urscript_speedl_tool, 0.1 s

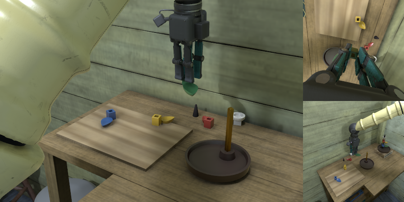R 84 343 883, 3 100 3, 64 -4 77, 20. Camera 1331, -1 43 90, 100 2 0

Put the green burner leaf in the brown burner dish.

speedl(in_tool([-0.216, -0.030, -0.061, 0.16, 0.04, 0.63]), a=5)
rq_move(228)
